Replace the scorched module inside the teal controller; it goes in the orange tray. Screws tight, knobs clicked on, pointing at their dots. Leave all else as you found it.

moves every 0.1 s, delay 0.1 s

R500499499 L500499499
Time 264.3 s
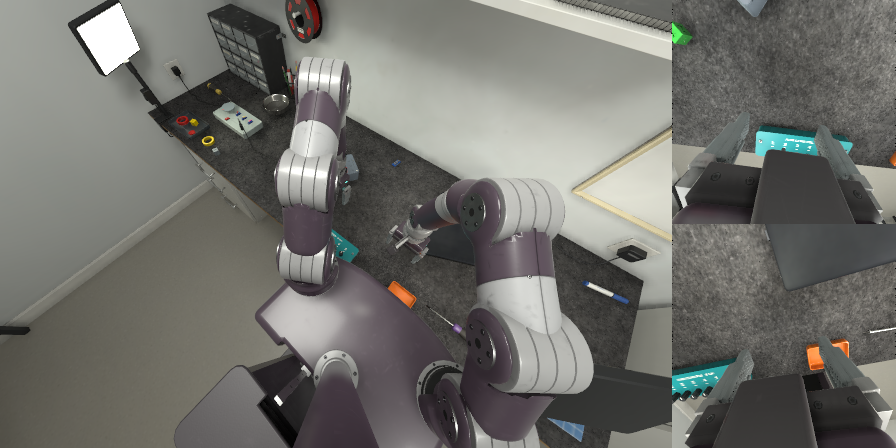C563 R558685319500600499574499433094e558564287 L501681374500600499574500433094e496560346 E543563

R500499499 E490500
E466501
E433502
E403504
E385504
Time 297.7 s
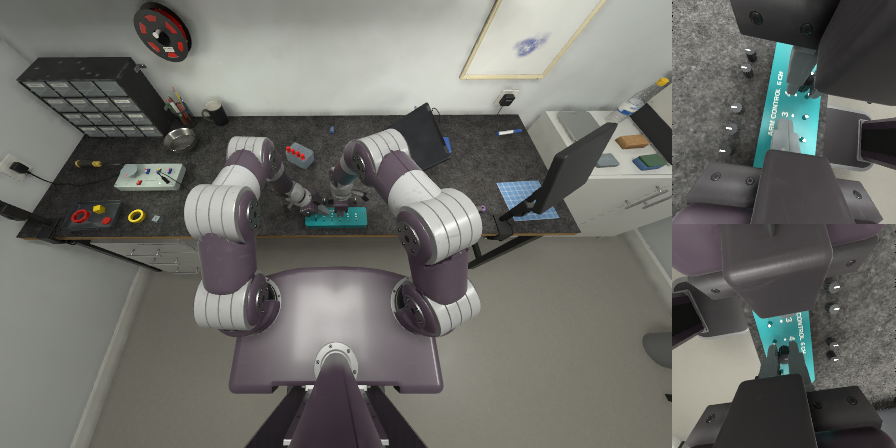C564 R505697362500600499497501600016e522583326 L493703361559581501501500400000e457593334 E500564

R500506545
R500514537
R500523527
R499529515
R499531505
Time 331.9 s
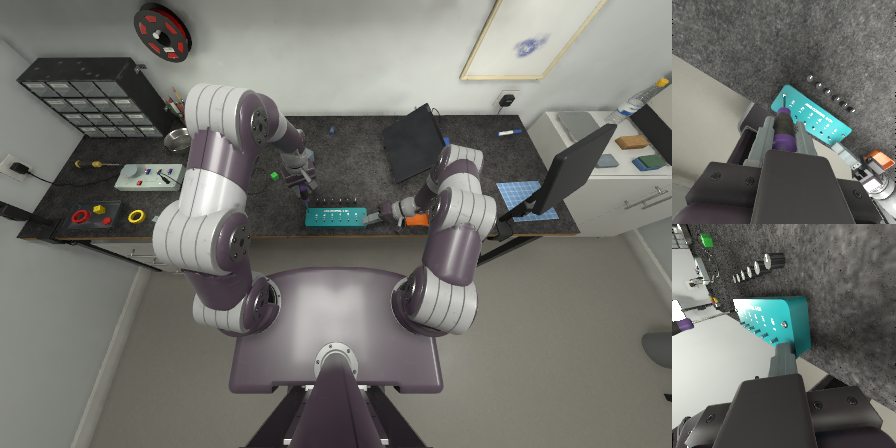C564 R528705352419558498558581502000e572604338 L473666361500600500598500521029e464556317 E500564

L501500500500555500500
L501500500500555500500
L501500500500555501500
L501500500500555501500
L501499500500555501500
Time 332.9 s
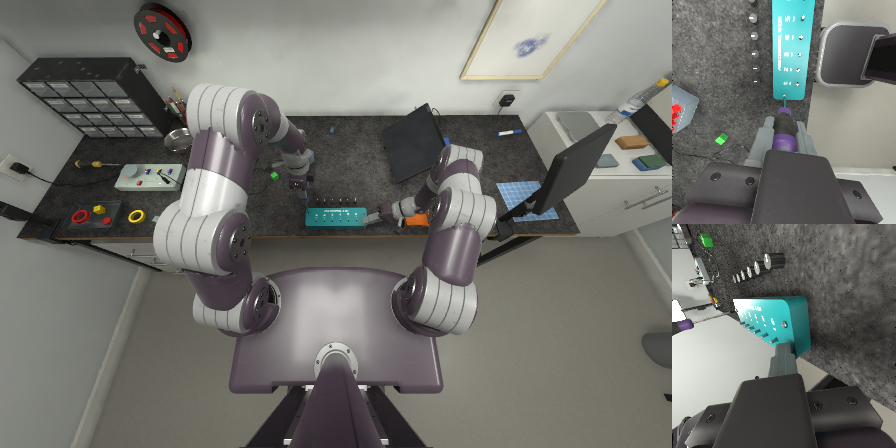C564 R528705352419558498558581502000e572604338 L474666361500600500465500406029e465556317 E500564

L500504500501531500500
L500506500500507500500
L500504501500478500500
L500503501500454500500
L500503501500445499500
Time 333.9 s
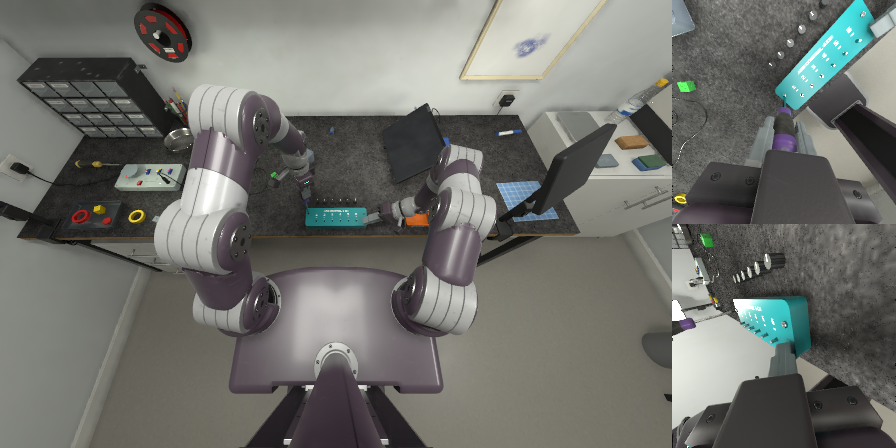C564 R528705352419558498558581502000e572604339 L473667361500600500572500430029e464557318 E500564

L500503500500443500500
L499503500500443499500
L499503500500443499500
L500503500500443499500
L500503499501443499500
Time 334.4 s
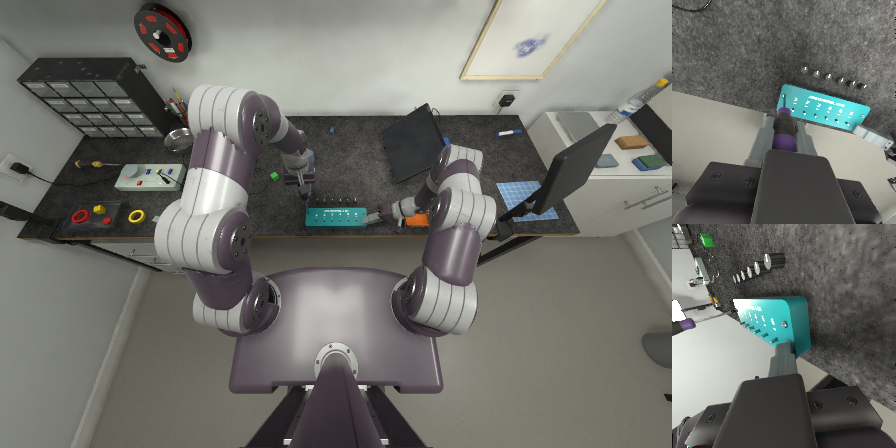C564 R528705352419558498558581502000e572604338 L473667361500600500595500530029e464557318 E500564

L500503499501443499500
L500503500500444499500
L500503501500443499500
L501503500500442499500
L501503500501443500500
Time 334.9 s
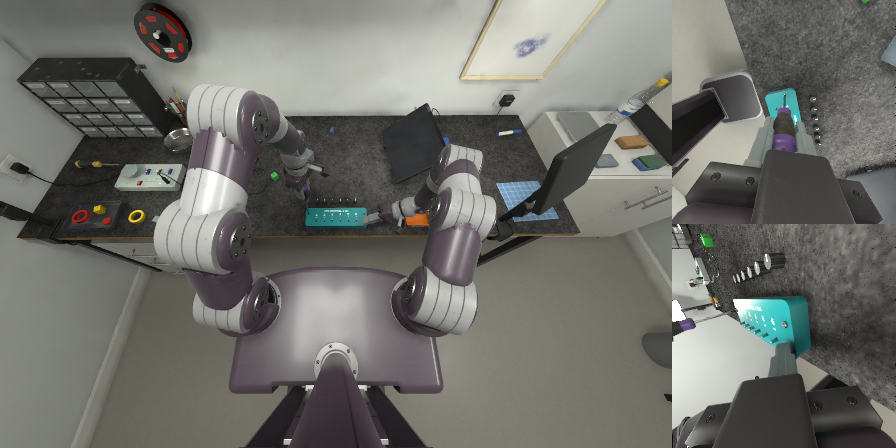C564 R528705352419558498558581502000e572604338 L473667361500600500518501598029e464557318 E500564

L501503500501443500500
L500503500501443499500
L500503500501444499500
L501503501501448500500
L501503501500467500500
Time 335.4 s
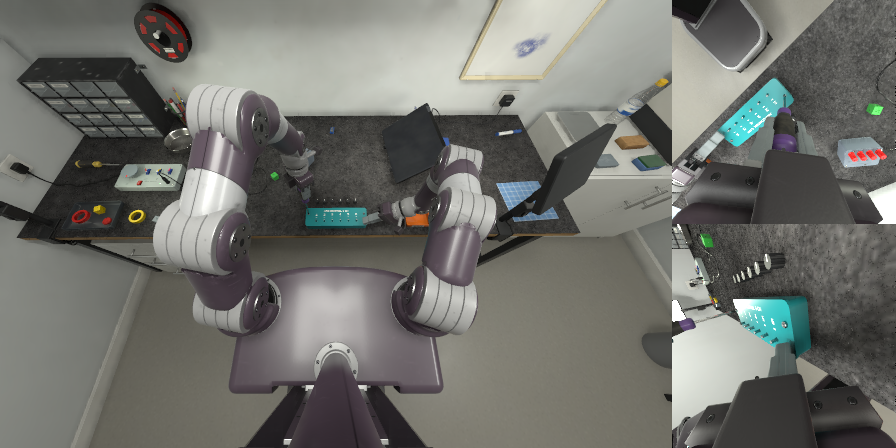C564 R528705352419558498558581502000e572604339 L473667361500600500424500565029e464556318 E500564

hold
L500503501501497500500
hold
hold
L500500501501501500500
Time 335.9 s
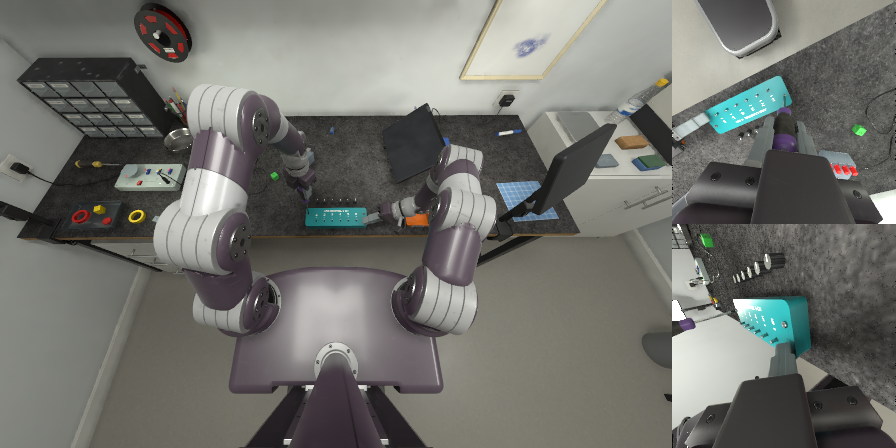C564 R528705352419558498558581502000e572604339 L473667361500600500418500557029e464556318 E500564

L500496500501507500500
L499496501500526500500
L499498501500546500500
L500499501500553500500
L500499501500555501500
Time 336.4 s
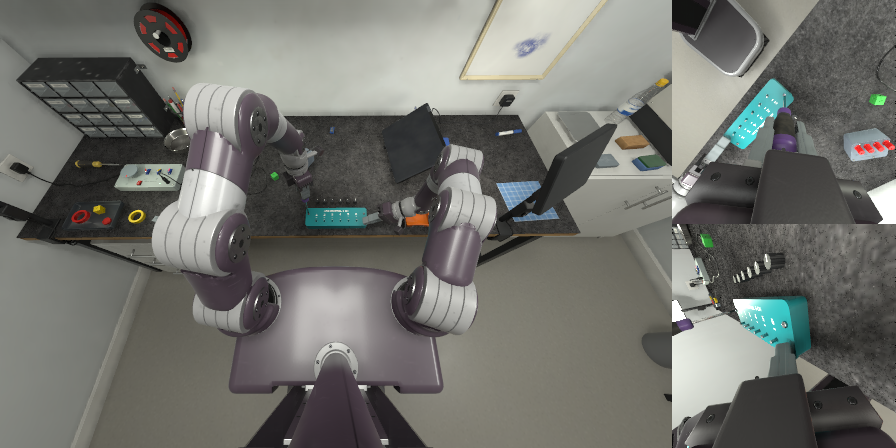C564 R528705352419558498558581501000e572604338 L473666361500600500465500594029e464556317 E500564

L500500501500555501500
L500500501500556500500
L500500501500555500500
L500500501500554500500
L501500501500556501500
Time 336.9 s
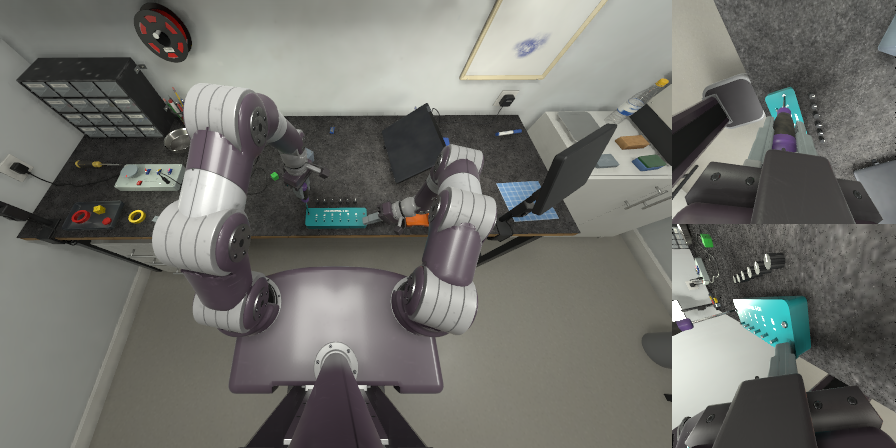C564 R528705352419558498558581501000e572604338 L473666361500600500565499576029e464556317 E500564

L501499501500556501500
L501499500500555501500
L501500500500555500500
L501500500499556500500
L501499500500556501500
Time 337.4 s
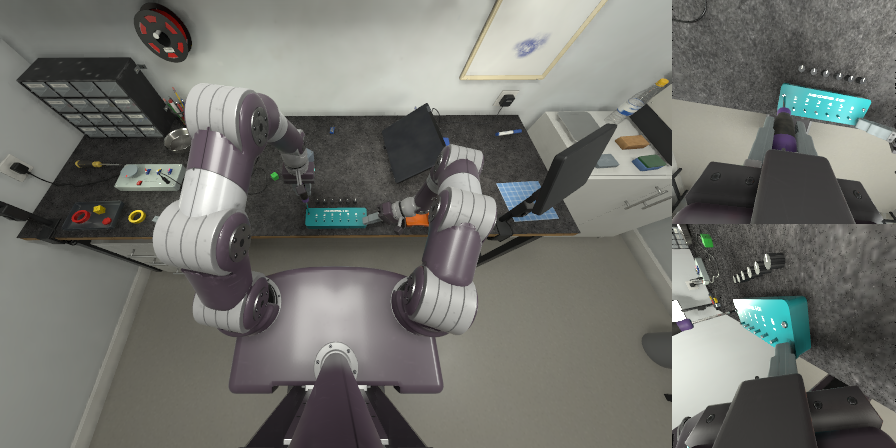C564 R528705352419558498558581501000e572604338 L473666361500600500598500479029e464556317 E500564

L501499500500555501500
L501500499500555501500
L501500499500555500500
L501500499500556500500
L500500500500556500500
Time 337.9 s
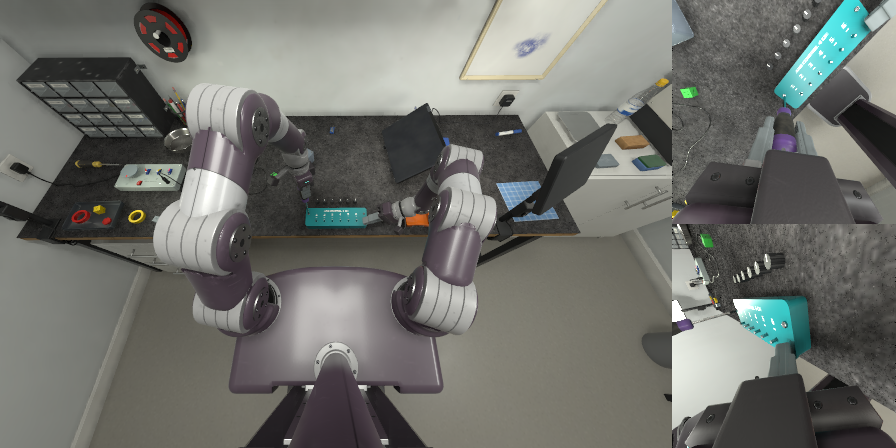C564 R528705352419558498558581501000e572604338 L474666361500600500529500404029e465556317 E500564

L500499500500556501500
L500499499501555501500
L501500499500551500500
L501504500500531500500
L500506500500506500500
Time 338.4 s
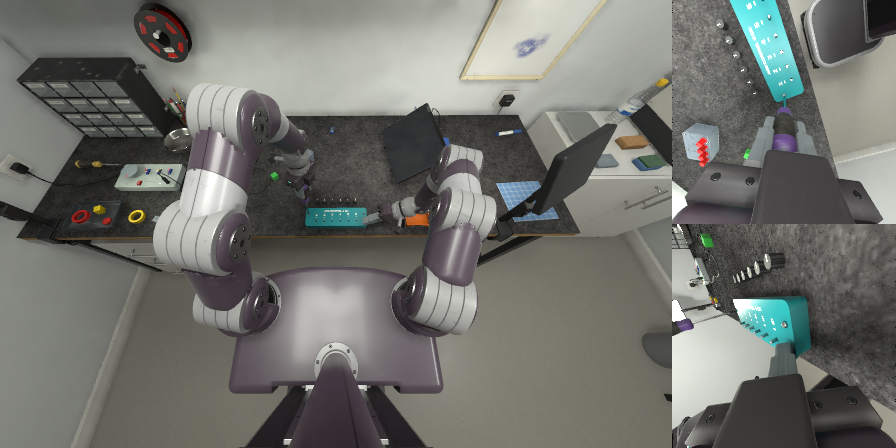C564 R528705352419558498558581502000e572604338 L474667361500600500442500419029e465556317 E500564

L500504500500478500500
L500503501500455500500
L500503501500445499500
L499503501500443499500
L499503501500443499500
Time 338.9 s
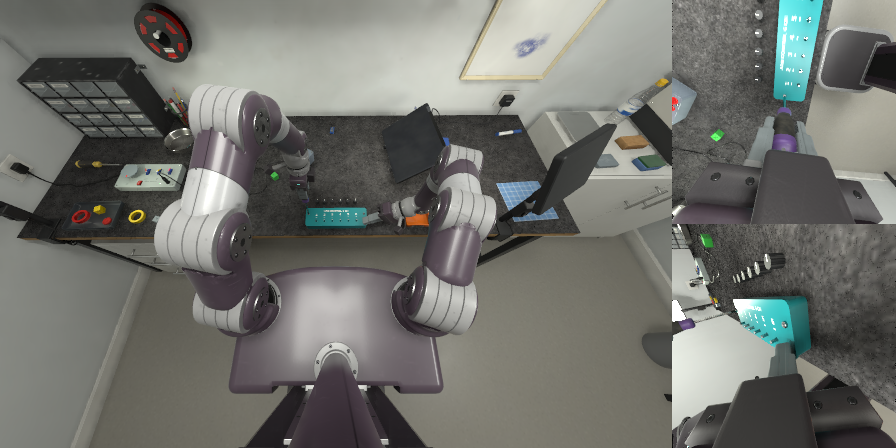C564 R528705352419558498558581502000e572604338 L474667361500600500514500401029e465557318 E500564

L500503501500443499500
L500503500500443499500
L499503500500443499500
L499503500500443499500
L500503500500443499500
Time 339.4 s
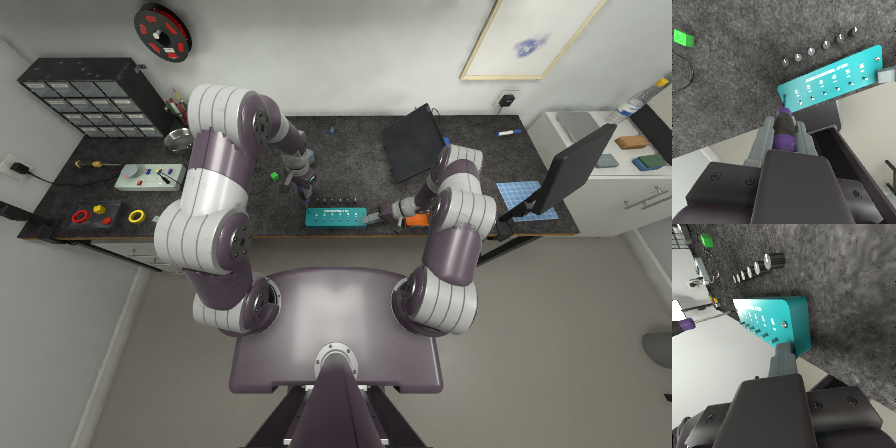C564 R528705352419558498558581502000e572604338 L473667361500600501594500466029e464557318 E500564

L500503500500443499500
L500503500500443499500
L500503500500443499500
L500503500500443499500
L500503500500443499500
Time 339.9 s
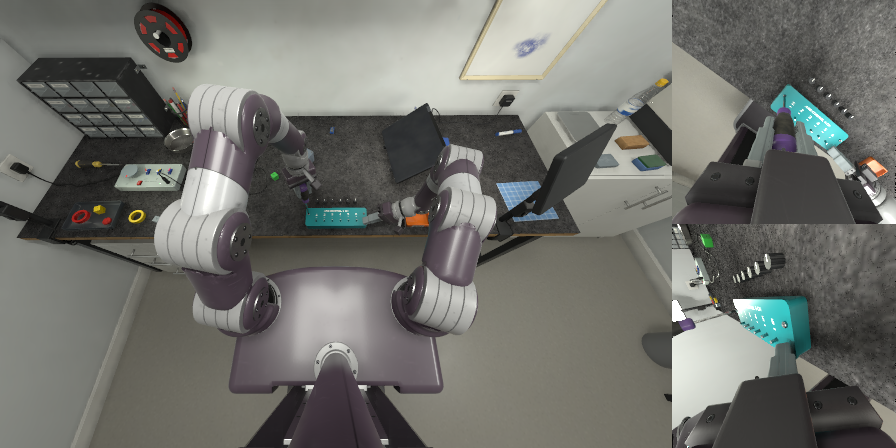C564 R528705352419558498558581502000e572604338 L473667361499600500574501567029e465557318 E500564

L500503499501443499500
L500503499501443499500
L500503500501444499500
L500503500500443499500
L501503500500443499500
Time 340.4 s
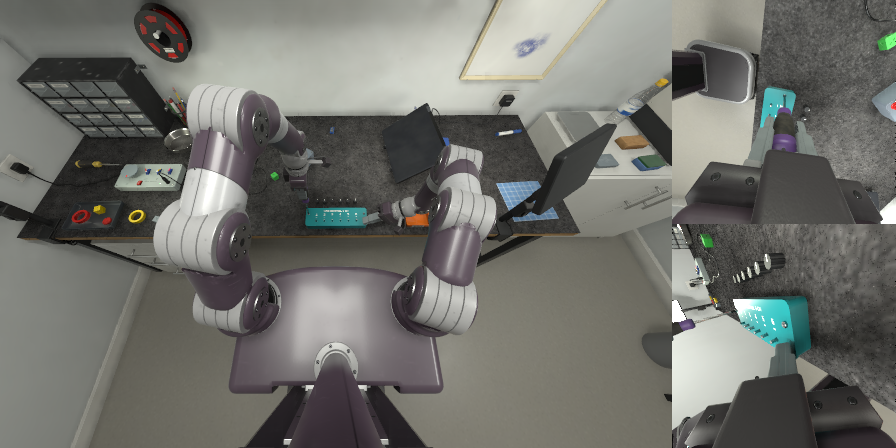C564 R528705352419558498558581502000e572604339 L473667361500600500476500597029e464556318 E500564

L501503500501443499500
L501503500501447500500
L501503501500467500500
hold
hold
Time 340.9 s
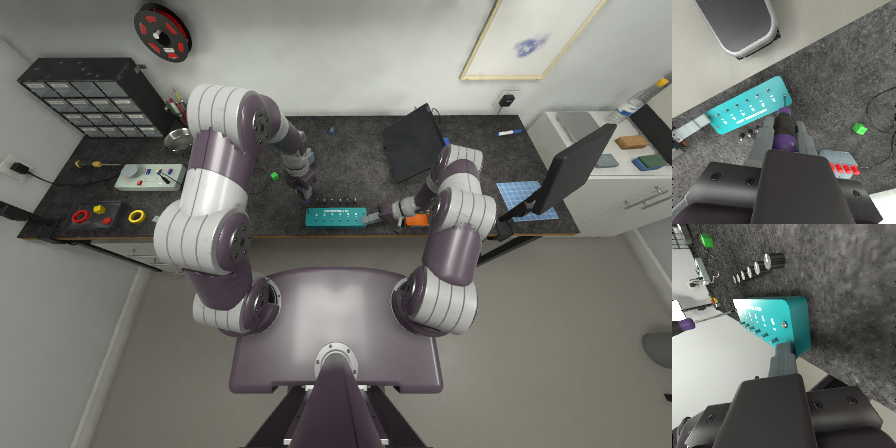C564 R528705352419558498558581502000e572604338 L473667361500600500418500557029e464556318 E500564

hold
L499500500501501500500
L499496500501506500500
L499496501500526500500
L500498501500546501500
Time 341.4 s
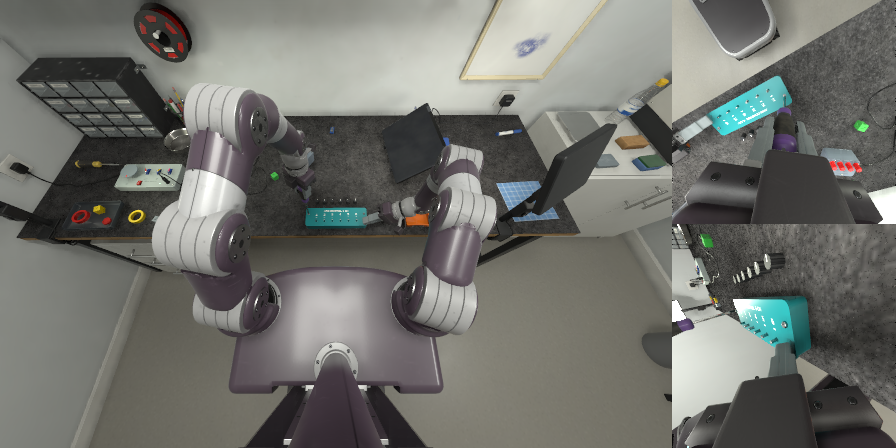C564 R528705352419558498558581501000e572604338 L473666360500600500430500572029e464556317 E500564

L500499501500553500500
L500499501500555500500
L499500501500555500500
L500500501500555500500
L500500501500555501500
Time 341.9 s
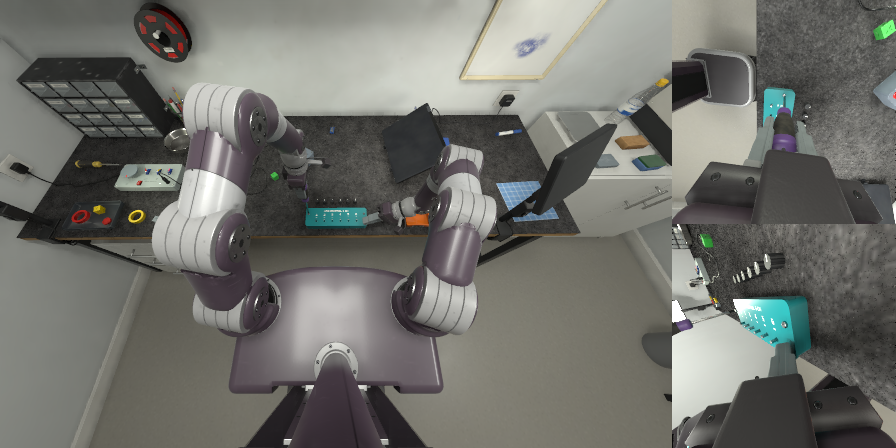C564 R528705352419558498558581501000e572604338 L473666361500600500527500596029e464556317 E500564

L501500501500556501500
L501499500500555500500
L501499500500555500500
L500500501500556501500
L501500501500556501500
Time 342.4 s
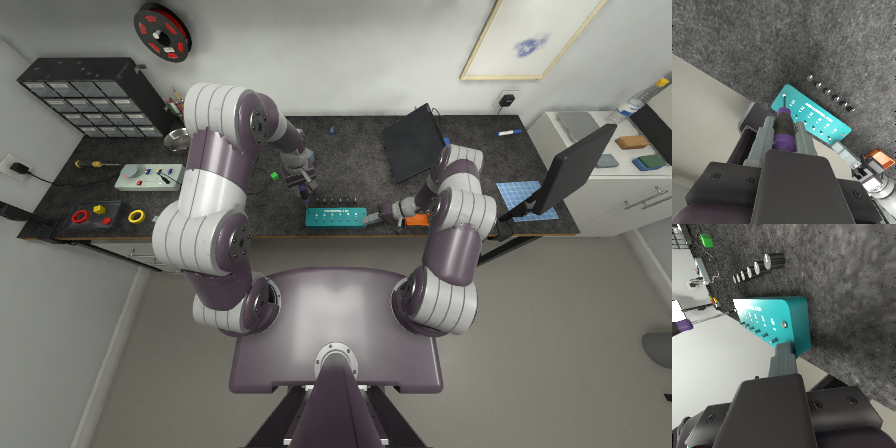C564 R528705352419558498558581501000e572604338 L473666361500600500598500522029e464556317 E500564

L501500500500555500500
L501500500500554500500
L501499500500555501500
L501499500500555501500
L501500500500555501500
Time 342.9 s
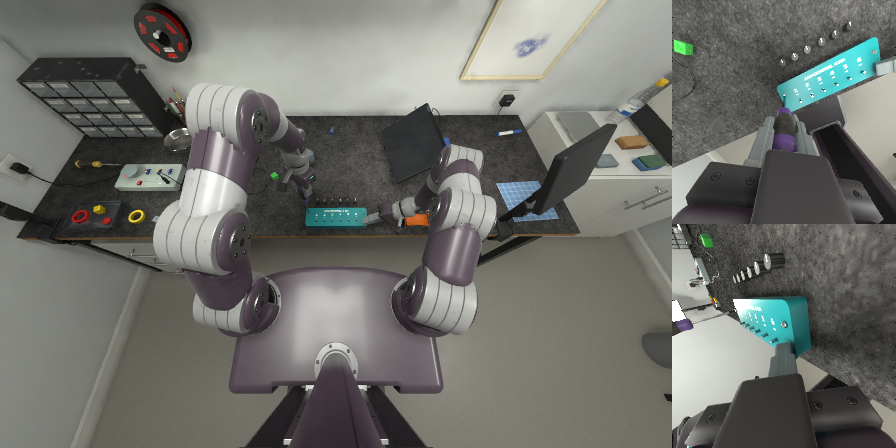C564 R528705352419558498558581501000e572604338 L474666361500600500566500425029e464556317 E500564

L501500499500556500500
L500499499500556500500
L500499499500555500500
L500500499500556501500
L500501499501552501500
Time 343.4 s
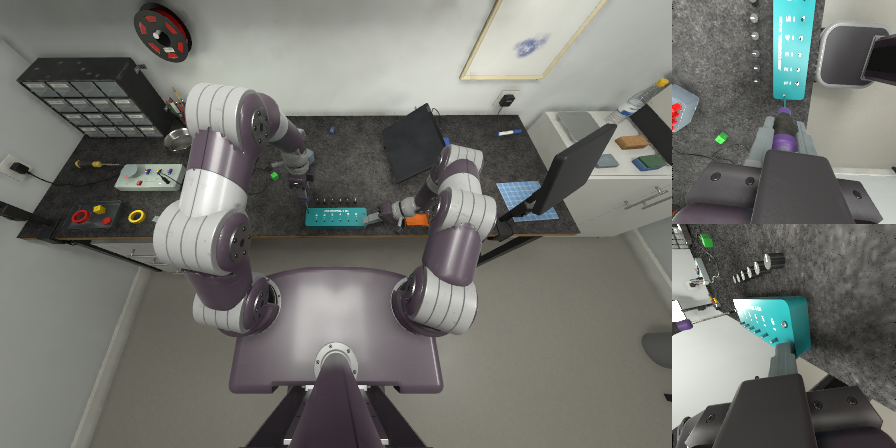C564 R528705352419558498558581501000e572604338 L474666361500600500465500406029e465556317 E500564

L501503500501531500500
L501506500500507500500
L500504501500478500500
L499503501500455499500
L499503501500445499500
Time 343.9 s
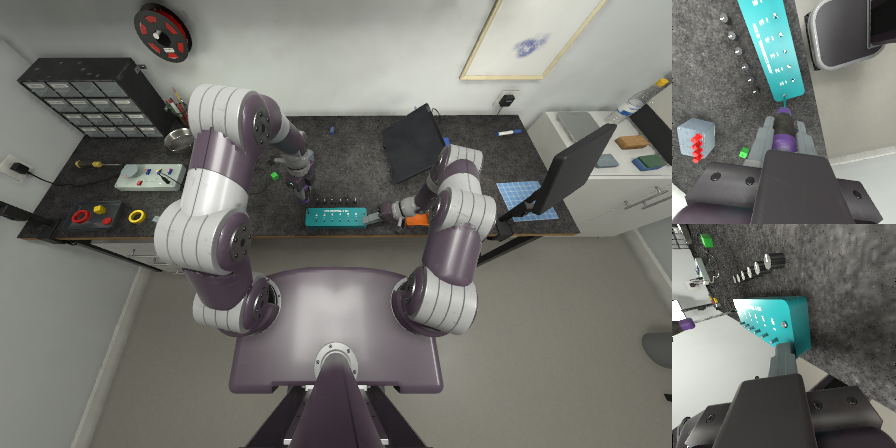C564 R528705352419558498558581502000e572604339 L474667361500600500472500404029e464556318 E500564

L500503501500443500500
L500503501500443500500
L499503501500444499500
L499503500500443499500
L499503500500443499500
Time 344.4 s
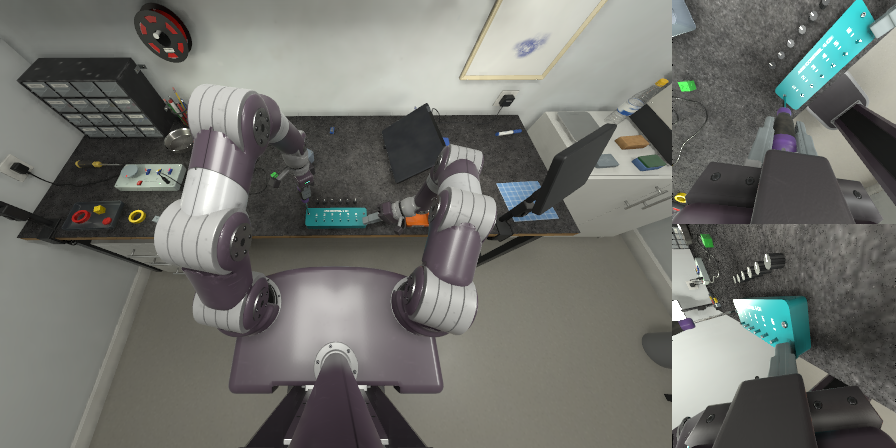C564 R528705352419558498558581502000e572604338 L474667361500600500571500430029e465557318 E500564

L499503500500443499500
L499503500500443499500
L500503500500443499500
L500503500500443499500
L500503500500443499500
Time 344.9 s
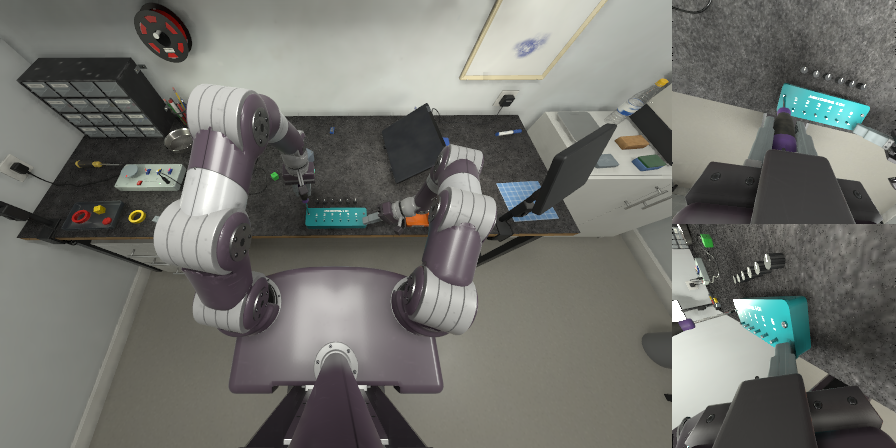C564 R528705352419558498558581502000e572604338 L473667361500600500595500530029e464556318 E500564

L500503500500443499500
L500503500500443499500
L500503500500443499500
L500503499501442499500
L501503499501443500500
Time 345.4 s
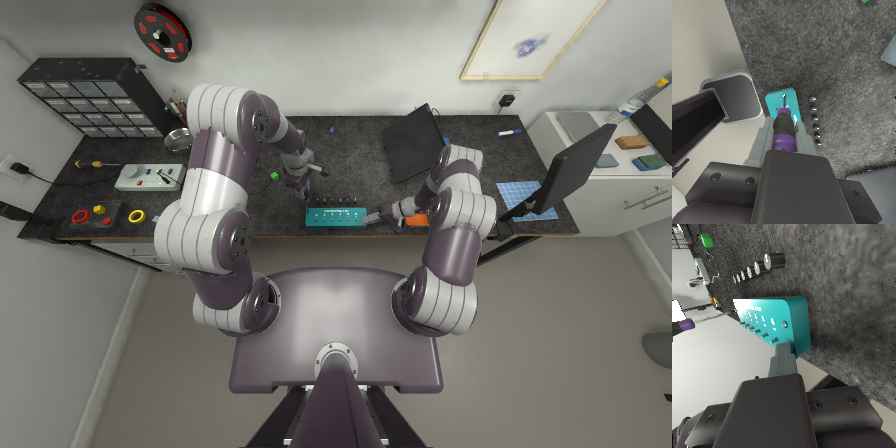C564 R528705352419558498558581502000e572604338 L473667361500600500519500598029e464556318 E500564

L501503500500443500500
L501503501500444499500
L500503500501444499500
L500503500501447499500
L500503501501467500500
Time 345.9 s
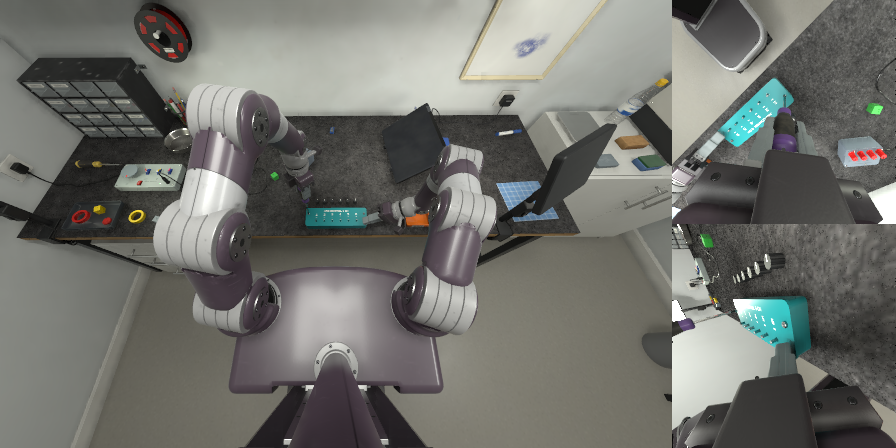C564 R528705352419558498558581502000e572604339 L473667361500600500424500565029e464556317 E500564

L501503501500488500500
hold
hold
L500499500501502500500
L499496500501507500500
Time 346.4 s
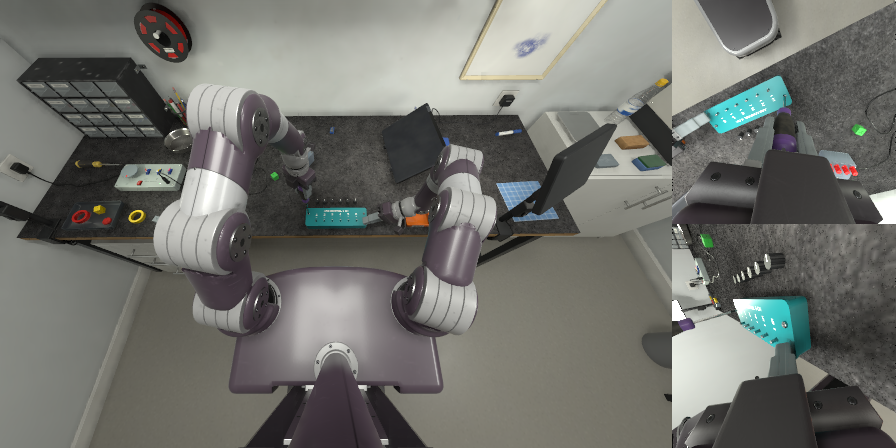C564 R528705352419558498558581501000e572604338 L473667360500600500419500558029e464556317 E500564

L499496501500526500500
L500498501500545501500
L500499501500553501500
L500500501500555500500
L499500501500556500500
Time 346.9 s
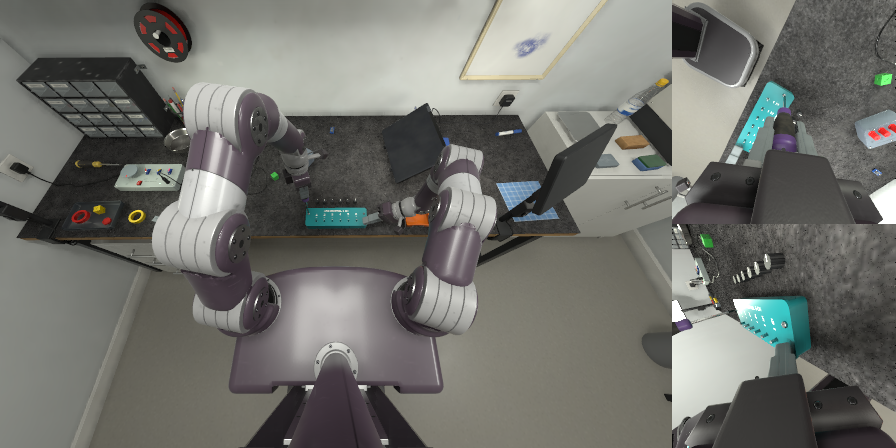C564 R528705352419558498558581501000e572604338 L473666361500600501485499599029e464555317 E500564

L499500500500555500500
L500500500500555500500
L501500501500556501500
L501499501500555501500
L501499501500555501500
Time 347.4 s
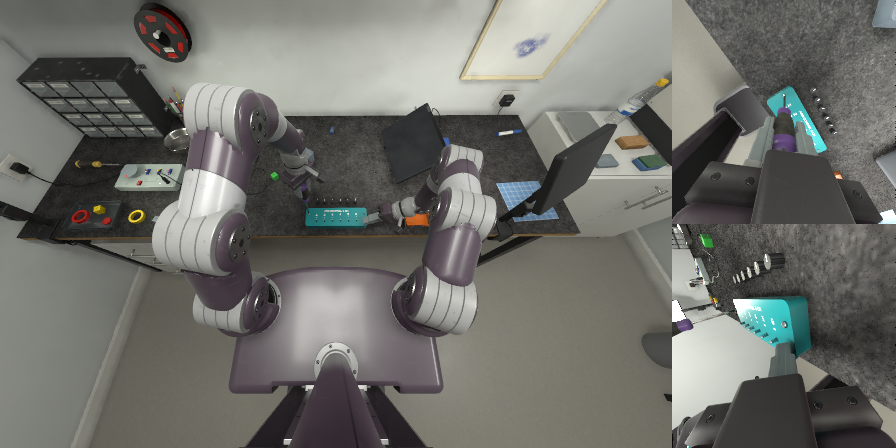C564 R528705352419558498558581501000e572604338 L473666361500600501580500560029e464556317 E500564

L501500501500555501500
L501500501499555500500
L501499500499556500500
L501499500500555501500
L501500500501555501500
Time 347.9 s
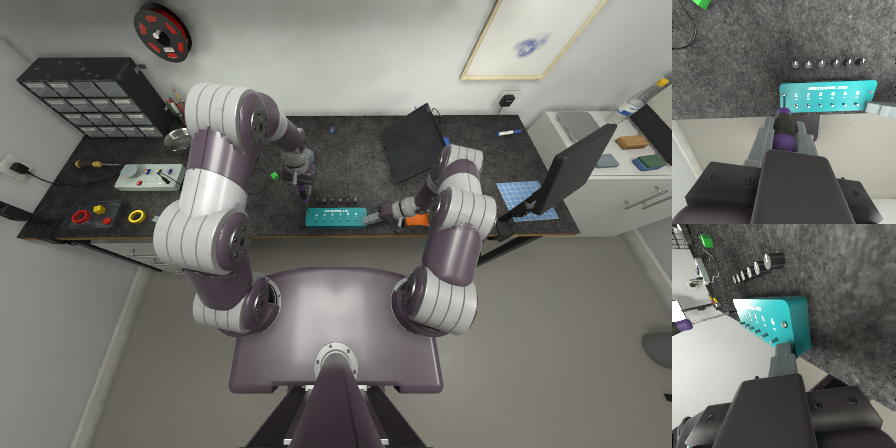C564 R528705352419558498558581501000e572604338 L474666361500600500591500459029e464556317 E500564

L501500500500555500500
L501500499500555500500
L501500499500555501500
L500499499500555501500
L500499499500556500500
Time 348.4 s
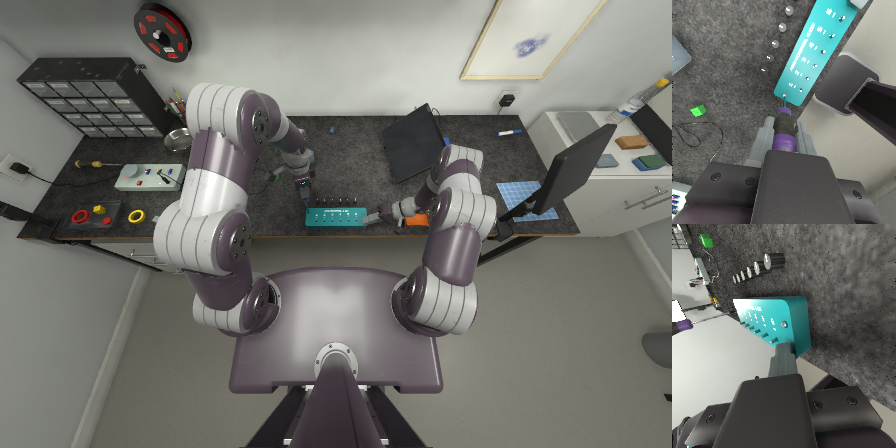C564 R528705352419558498558581501000e572604338 L474666361500600500507500400029e465556317 E500564

L500500499500555500500
L500500500500551500500
L500503500500531500500
L500506500501507500500
L501505500501478500500
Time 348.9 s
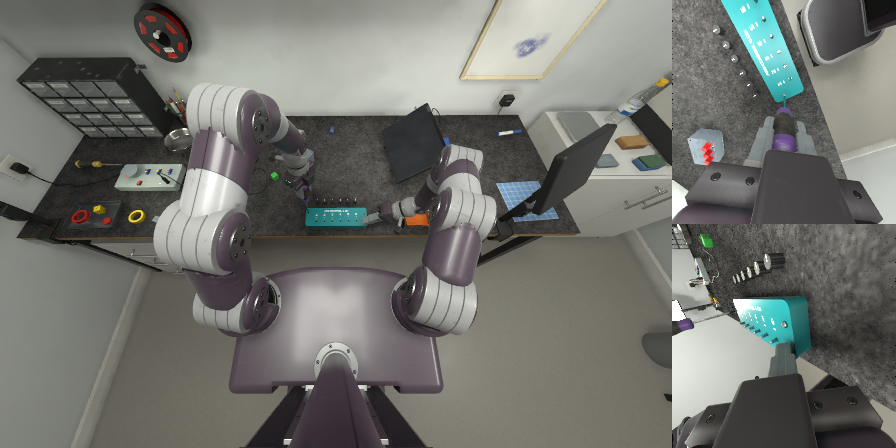C564 R528705352419558498558581501000e572604338 L474667361500600500443500418029e464556317 E500564

L500503501500455500500
L500503501500445499500
L499503501500443499500
L500503501500443499500
L500503501499444499500
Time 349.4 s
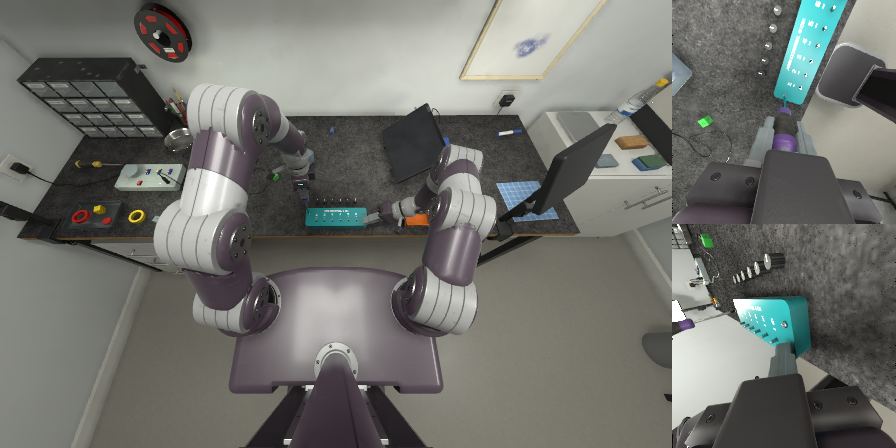C564 R528705352419558498558581502000e572604338 L474667361500600501536501407029e465556318 E500564

L500503501499443499500
L499503500500443499500
L499503500500443499500
L499503500500444499500
L500503500500443499500
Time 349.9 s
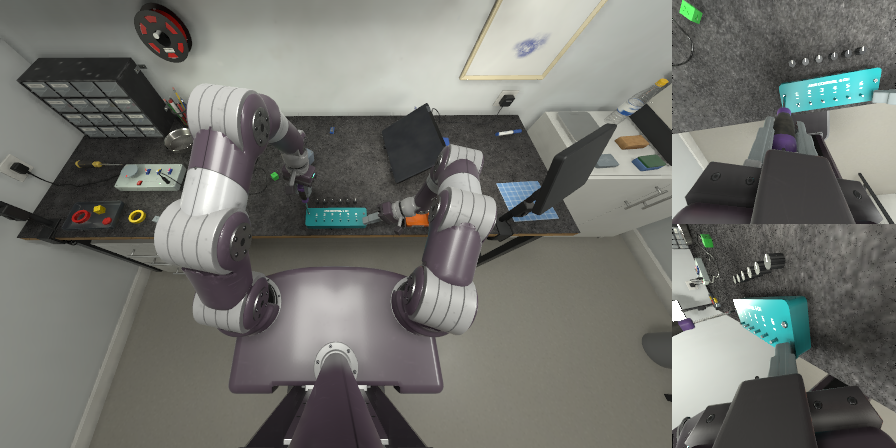C564 R528705352419558498558581502000e572604338 L473667362500600500599500487029e464556318 E500564

L500503500500443499500
L500503500500443499500
L500503500500443499500
L500503499500443499500
L500503499501442499500
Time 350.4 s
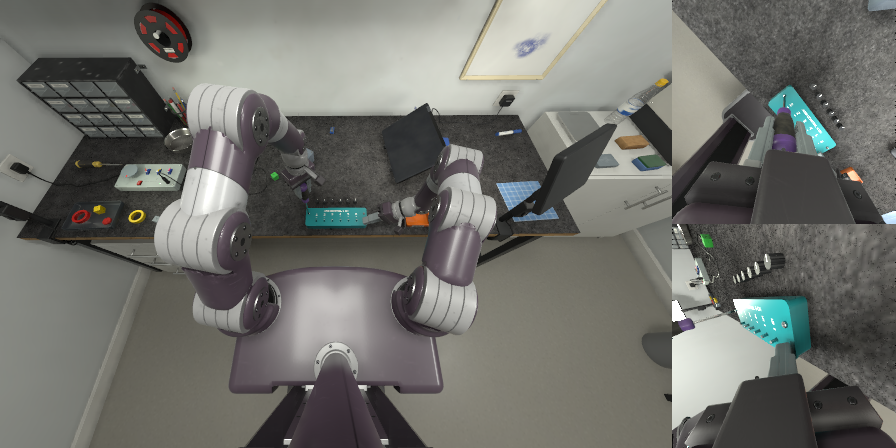C564 R528705352419558498558581502000e572604338 L473667361500600500559500581029e464556318 E500564

L501503499501442499500
L501503500500443499500
L501503501500443499500
L501503500500443499500
L501503500501443500500
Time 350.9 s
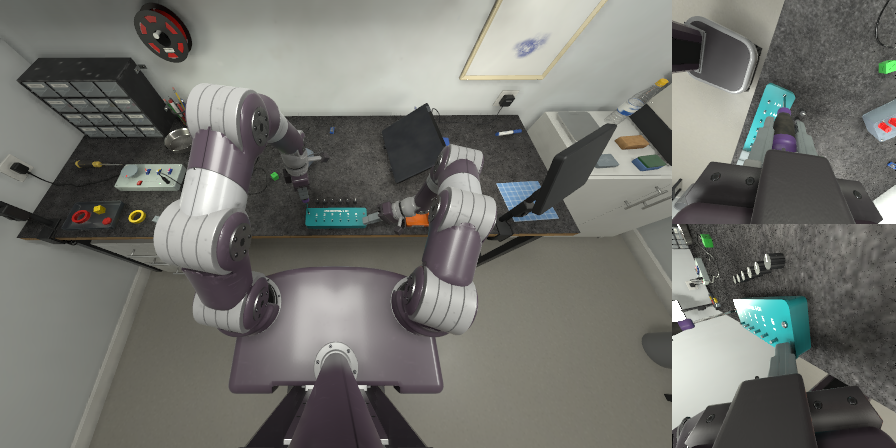C564 R528705352419558498558581502000e572604338 L473667361500600500456500590029e464556318 E500564

L501503500501447500500
L500503501500467499500
L500503501500488500500
hold
L500503500
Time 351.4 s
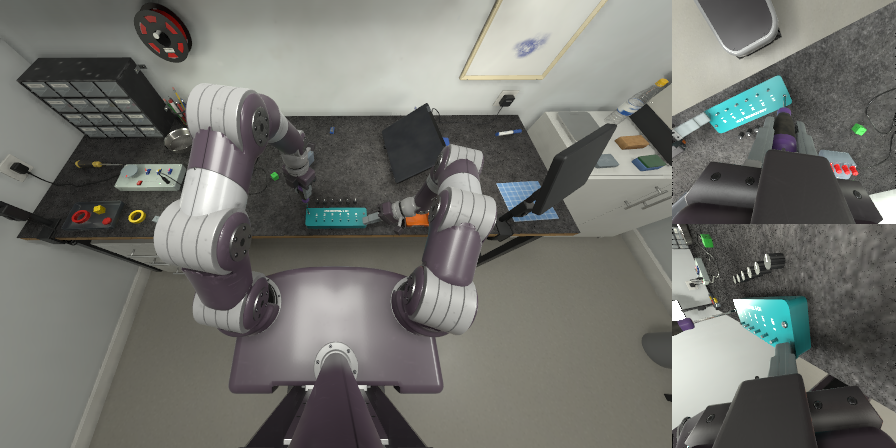C564 R528705352419558498558581502000e572604338 L473667361500600500418500557029e464556318 E500564

L500503500501499500500
L500500500501496500500
L500494500500496500500
L503479500500506500500
L507468500500519500500
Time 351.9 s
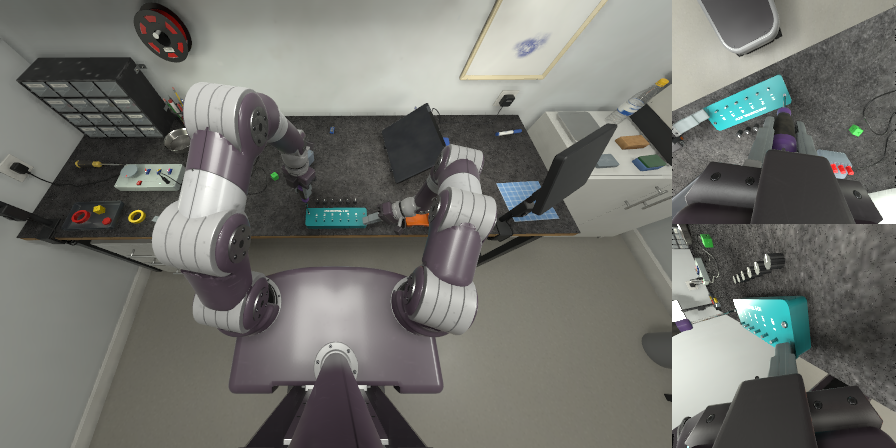C564 R528705352419558498558581501000e572604338 L474663360500600501419500558029e464553315 E500564

L512475500500533500500
L516489501500544500500
L518498501499549500500
L518500501499549500500
L518500500500548500500
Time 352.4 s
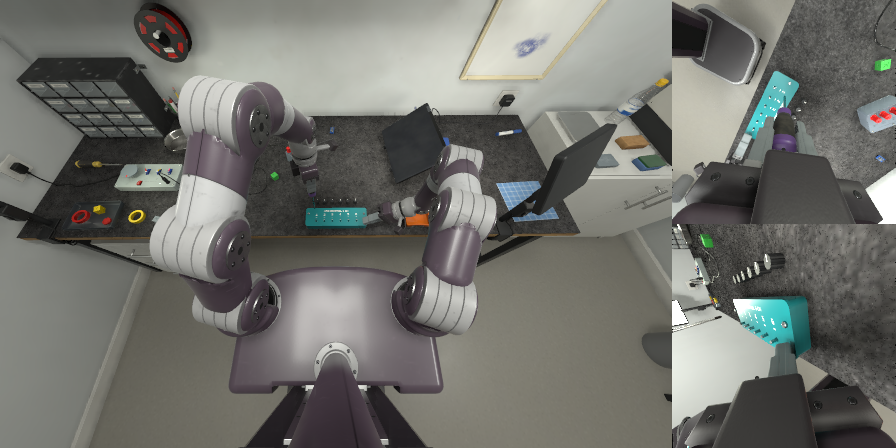C564 R528705352419558498558581501000e572604338 L482656361500600500486500599029e468551312 E500564

L518500500501549500500
L517501500500549500500
L517501500500549500500
L517500501500549500500
L517500500500549500500
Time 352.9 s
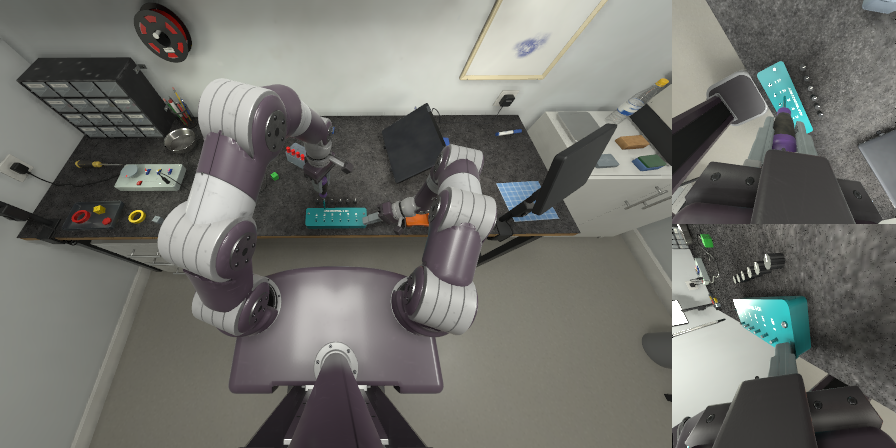C564 R528705352419558498558581501000e572604338 L492656361500600500572500569029e473553313 E500564

L518501500500549500500
L518500501500549500500
L517500500500549500500
L517501500500549500500
L517500500500549500500
